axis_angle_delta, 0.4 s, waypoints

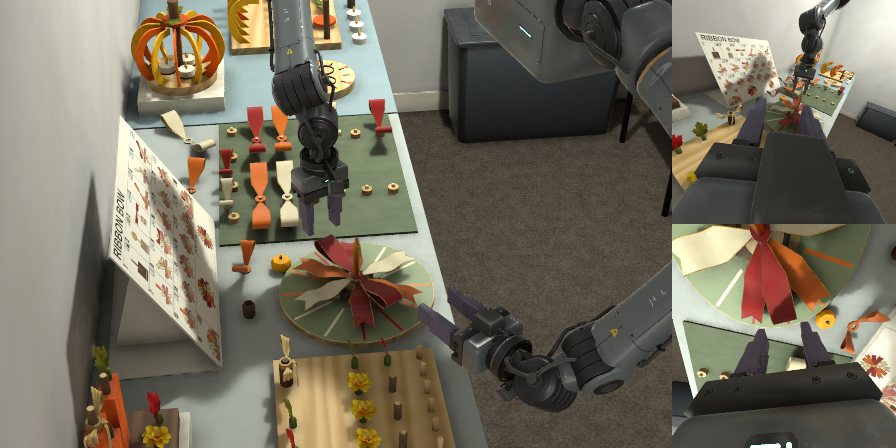R 360 -147 88, 0 0 -100, 98 19 0, 46. L 317 284 221, 33 -95 -1, -95 -33 -1, 49. Base. Camera 838 1339 1255, -26 -76 -60, -94 34 -2

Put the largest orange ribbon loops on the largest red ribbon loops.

right position: 3.3 -15.6 0.0; rotation: -0.02 -0.02 -1.00 17.3
left position: 0.0 0.0 0.0; rotation: -0.33 0.20 -0.92 0.1
